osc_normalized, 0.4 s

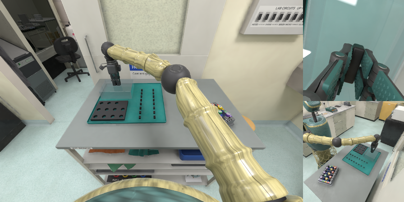R 796 402 95, 0 0 -100, 98 20 0, 16. Head 11 42. Camera 133 16 554, 73 14 -66, 19 -98 0

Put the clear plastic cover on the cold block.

[0.000, -0.009, 0.076, 0.000, 0.000, 0.000, 0.99, 0.000, 0.000]
